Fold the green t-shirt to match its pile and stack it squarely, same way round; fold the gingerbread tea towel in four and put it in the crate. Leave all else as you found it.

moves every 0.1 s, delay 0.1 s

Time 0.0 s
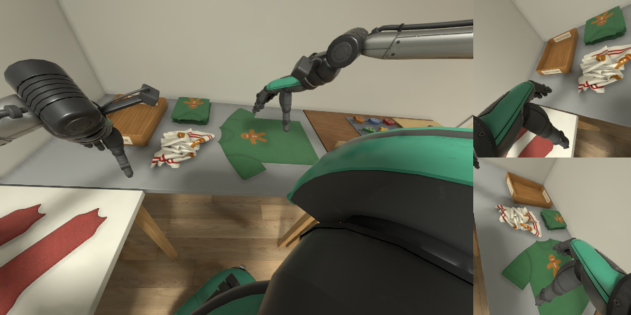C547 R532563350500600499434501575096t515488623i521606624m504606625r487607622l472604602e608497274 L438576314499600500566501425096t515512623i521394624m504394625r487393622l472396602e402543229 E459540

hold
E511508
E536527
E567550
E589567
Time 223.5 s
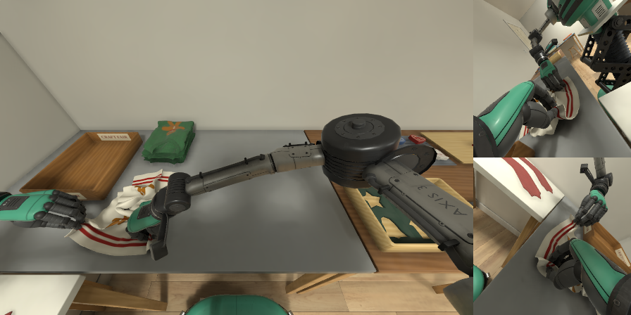C545 R444619289495600500400495493003t517543619i521559623m504562623r487562622l472564609e550544297 L395606289542591504410542491000t516454621i520443625m504444624r487448622l472446609e374538218 E500536

Rt500505499i499496499r500498500l500498500
Ri499495499m500497500r500498500l500498500
Rt500506498m500497500r500498500l500498500
Ri500494499r500498500l500498500
Rt500507497i500493498m500497499r500498500l500498500
Rt500508498m500497499r500498500
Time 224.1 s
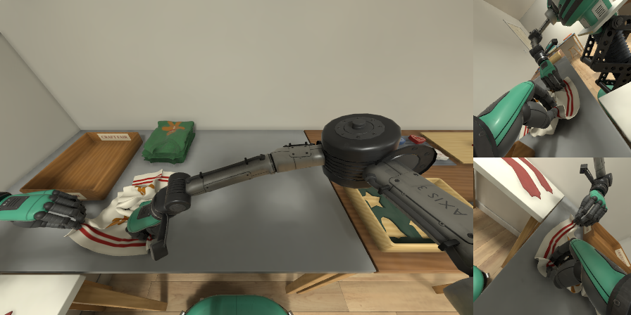C545 R444619289494600500400494493001t516543621i521558624m504560624r487557622l472559609e550544297 L395606289542591504410542491000t516454621i520443625m504444624r487448622l472446609e374538218 E500536

Ri500493498l500499500
Rm500496499l500499500
Ri500492497r500498500l500498500
Rt501509496i499491497
Rm500496499
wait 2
R501497501 L500497500
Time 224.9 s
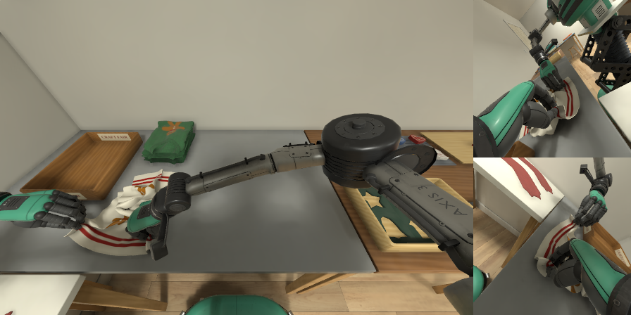C545 R444619289494600500400494493000t516544621i520559625m504559624r487555622l472557609e550544297 L395606289542591504410542491000t516454621i520443625m504444624r487448622l472446609e374538218 E500536

R502492502500501500500m501496499 L500494501500499499500
R502484503500502501500i500490497r500499500 L500489502500498499500
R502477503500503502500l500499500 L501484502
R503470504500503502500t501510496 L501480502500498500500
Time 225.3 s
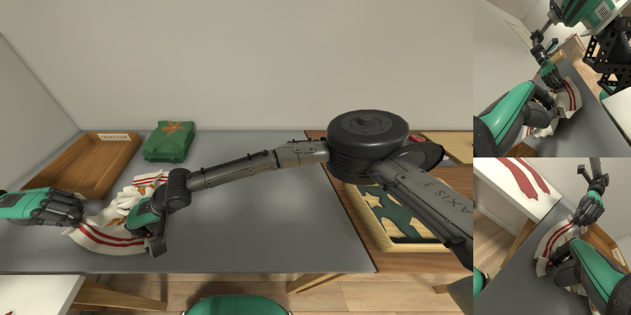C545 R444613290493600500400493496000t517543621i521558625m504558625r487555622l472557609e552541298 L395602290542590505410543489000t516454621i520443625m504444624r487448622l472446609e375538216 E500536

R504466504500504502500m500496498e512482501 L501477503500497500500
R505464505500504503500r500499500e513481501 L501475504500497499500
R505463505500504503500e513482500 L501474504500497499500
R505464506499504503500e513484500 L501475504500497499500
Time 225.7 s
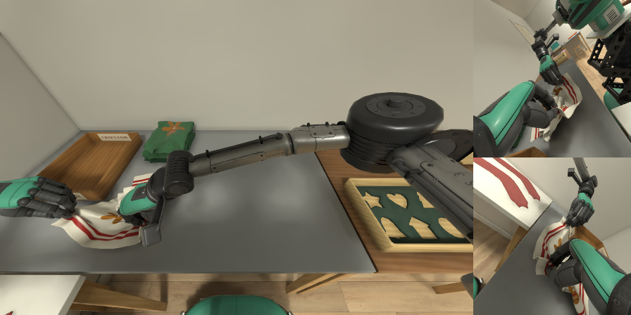C545 R446599292489599501401489502000t516543621i521558625m504558624r487554622l472556609e558534298 L395592292543590507411543486000t516454621i520443625m504444624r487448622l472446609e375538213 E500536

R504464506500504503500 L501474504500497499500
R505467506500504503500 L502475504500497499500
R505466506500504504500 L502473504500497499500
R506466506500504504500 L503471505500497499500
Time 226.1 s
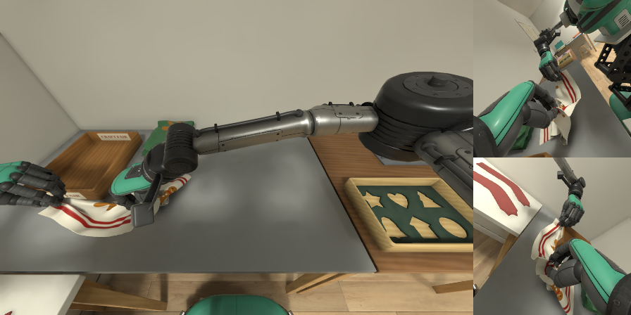C545 R448584295484599501402484508000t516543621i521558625m504558624r487554622l472556609e563528298 L396581294543590509412544482000t516454621i520443625m504444624r487448622l472446609e375537211 E500536

R506465506501505504500e513485497 L504469505500497498500
R507464506501505504500e513483496 L505468506501497498500
R507463506500505505500e514484495 L505467506501497498500
R508462507500505505500 L505465507500496498500
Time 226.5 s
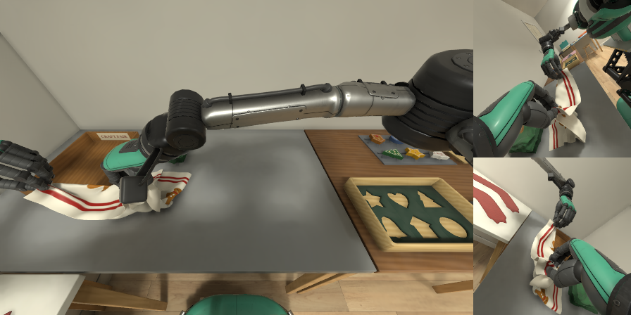C545 R450569298478597504404477515000t516543621i521558625m504558624r487554622l472556609e569522296 L397568297545589512414546478000t516454621i520443625m504444624r487448622l472446609e375537210 E500536

R508463506501505505500 L507464507500496498500
R508464507501505505500 L508465507500496498500
R509463508501505505500 L508465507501497498500
R509465507501505505500 L508466507501497498500
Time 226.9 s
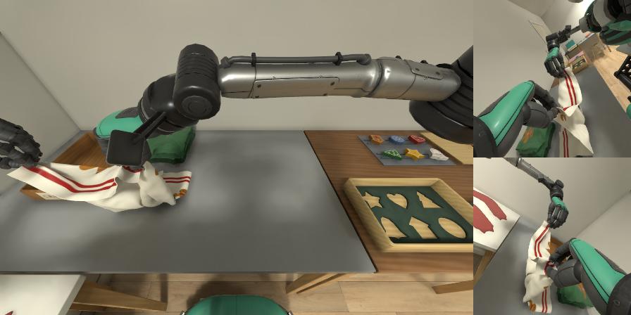C545 R453554301471595507407470522000t516543621i521558625m504558624r487554622l472556609e575518294 L400553300546587515417549473000t516454621i520443625m504444624r487448622l472446609e375537211 E500536

R509466507502505505500e513488493 L508466507501496497500e499502506
R510468507502505505500e512488492 L509468507501496497500
R510470507501504505500e513491493 L509470507501496498500e500499504
R511472507501504504500 L510473507500496498500e499498507
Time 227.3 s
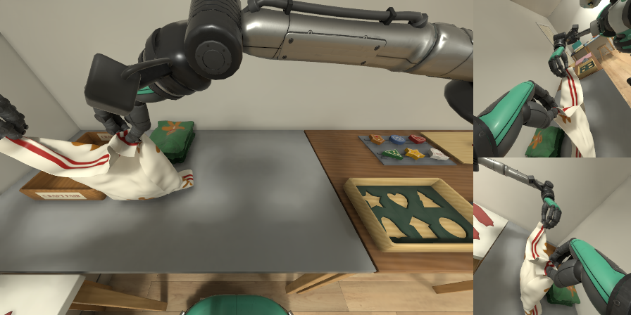C545 R457540304464593511411463527000t516543621i521559625m504558624r487554622l472556609e580513291 L404540304548586519420552470000t516454621i520443625m505444624r487448622l472446609e375536213 E500536

R512475507501504504500 L510476507500497498500
R513476507502504504500 L512477507501497498500
R515478508502504503500 L514478507501497499500
R518479507502504503500 L517479507501497499500
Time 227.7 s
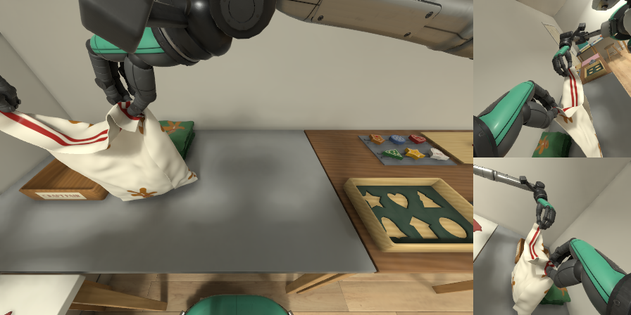C545 R462530307460591515415458531000t516543621i521559625m504558624r487554622l472556609e586511289 L409530307549584521423554466000t516454621i520443625m505444624r487448622l472446609e374535216 E500536

R521479508501505504500 L520479508501496498500
R524479509501505504500 L523479509501496498500
R526479509502504503500 L525479509501496499500
R529479509502504503500e523499485 L527479509501496499500
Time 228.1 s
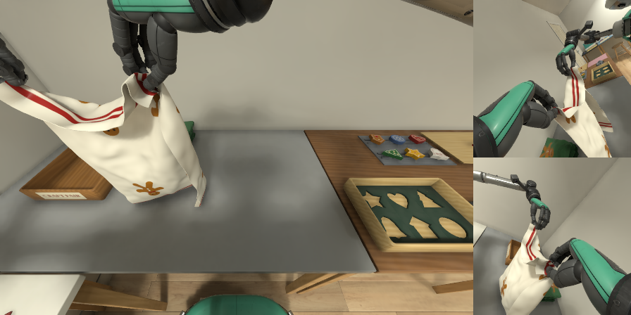C545 R471521311457588520420452536000t516543621i521559625m504558624r487554622l472556609e594512285 L418521311550583525426556463000t516454621i520443625m505444624r487448622l472446609e374534220 E500536

R530480509502504504500 L529480508501496498500
R531480509502504504500 L530480508501496498500
R531481509502504503500 L530481509501496498500
R532482509502504503500 L531481509501496498500
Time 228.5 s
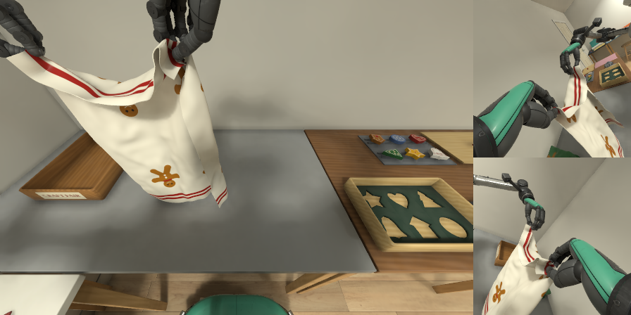C545 R484512316453585525425447539000t516543621i521559625m504558624r487554622l472556609e603513278 L430512315550582529429558459000t516454621i520443625m505444624r487448622l472446609e374532225 E500536

R532482509502504503500 L530483509501496498500
R531483509501504503500e518503483 L530484508501497499500
R530485508501504502500 L529485507501497499500
R528486507502503502500 L528485506501497499500
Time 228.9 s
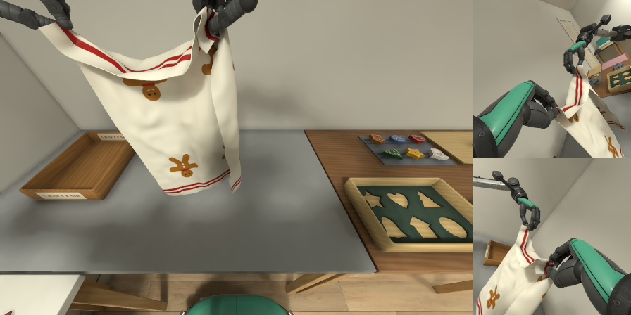C545 R497505320451582530430443542000t516543621i521559625m504558624r487554622l472556609e611515271 L442505319550580532432559457000t516454621i520443625m505444624r487448622l472446609e375529233 E500536

R526487507502503502500 L526486506501497498500
R524488506501503502500 L523488507
R521490506501502502500 L520491506500498499500
R518492504501502502500 L517492504500498499500e504492509
